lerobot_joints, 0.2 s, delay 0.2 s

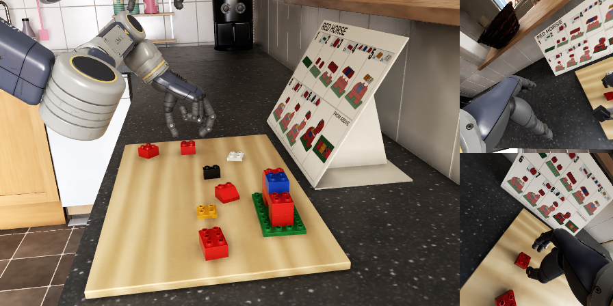R joints 21 59 -82 91 22 -92 79, 533 -62 966, 0 -1 -100, 96 -29 0, 42, tips 15 18 124, 24 75 125, 7 76 125, -10 40 66, -22 39 60. L joints 37 92 -60 96 64 -98 51, 536 148 1218, 0 0 -100, -100 0 0, 96, tips 15 12 123, 21 -106 124, 4 -106 125, -13 -107 122, -28 -104 102. Torso joints 660. Base. Camera 286 -906 1253, 35 86 -36, 92 -39 -3
{"right_j1.pos": 21.0, "right_j2.pos": 59.3, "right_j3.pos": -81.9, "right_j4.pos": 91.4, "right_j5.pos": 22.3, "right_j6.pos": -91.9, "right_j7.pos": 79.5, "right_grip.pos": 44, "right_thumb_x.pos": 15.0, "right_thumb_y.pos": 18.5, "right_thumb_z.pos": 124.4, "right_index_x.pos": 24.0, "right_index_y.pos": 75.5, "right_index_z.pos": 125.5, "right_middle_x.pos": 6.7, "right_middle_y.pos": 75.7, "right_middle_z.pos": 125.1, "right_ring_x.pos": -10.2, "right_ring_y.pos": 40.0, "right_ring_z.pos": 65.7, "right_little_x.pos": -21.5, "right_little_y.pos": 38.9, "right_little_z.pos": 59.5, "left_j1.pos": 36.6, "left_j2.pos": 92.4, "left_j3.pos": -60.5, "left_j4.pos": 96.0, "left_j5.pos": 63.7, "left_j6.pos": -97.9, "left_j7.pos": 50.9, "left_grip.pos": 100, "left_thumb_x.pos": 15.1, "left_thumb_y.pos": 12.0, "left_thumb_z.pos": 123.1, "left_index_x.pos": 21.1, "left_index_y.pos": -105.7, "left_index_z.pos": 124.2, "left_middle_x.pos": 4.0, "left_middle_y.pos": -106.2, "left_middle_z.pos": 125.3, "left_ring_x.pos": -12.5, "left_ring_y.pos": -106.9, "left_ring_z.pos": 121.5, "left_little_x.pos": -28.1, "left_little_y.pos": -104.4, "left_little_z.pos": 102.2, "t1.pos": 660.1, "forward.pos": 0.0, "left.pos": 0.0, "turn_left.pos": 0.0}

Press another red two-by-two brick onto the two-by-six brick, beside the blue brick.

{"right_j1.pos": 18.9, "right_j2.pos": 59.2, "right_j3.pos": -81.6, "right_j4.pos": 90.4, "right_j5.pos": 22.0, "right_j6.pos": -92.3, "right_j7.pos": 80.6, "right_grip.pos": 44, "right_thumb_x.pos": 15.2, "right_thumb_y.pos": 19.1, "right_thumb_z.pos": 124.4, "right_index_x.pos": 24.0, "right_index_y.pos": 75.1, "right_index_z.pos": 125.5, "right_middle_x.pos": 6.2, "right_middle_y.pos": 75.3, "right_middle_z.pos": 125.0, "right_ring_x.pos": -10.3, "right_ring_y.pos": 39.9, "right_ring_z.pos": 65.7, "right_little_x.pos": -21.3, "right_little_y.pos": 38.9, "right_little_z.pos": 59.8, "left_j1.pos": 36.6, "left_j2.pos": 92.5, "left_j3.pos": -60.4, "left_j4.pos": 95.9, "left_j5.pos": 63.8, "left_j6.pos": -97.9, "left_j7.pos": 50.9, "left_grip.pos": 100, "left_thumb_x.pos": 15.1, "left_thumb_y.pos": 12.0, "left_thumb_z.pos": 123.1, "left_index_x.pos": 21.1, "left_index_y.pos": -105.7, "left_index_z.pos": 124.2, "left_middle_x.pos": 4.0, "left_middle_y.pos": -106.2, "left_middle_z.pos": 125.3, "left_ring_x.pos": -12.5, "left_ring_y.pos": -106.9, "left_ring_z.pos": 121.5, "left_little_x.pos": -28.1, "left_little_y.pos": -104.4, "left_little_z.pos": 102.2, "t1.pos": 659.1, "forward.pos": -0.1, "left.pos": -0.1, "turn_left.pos": 0.0}
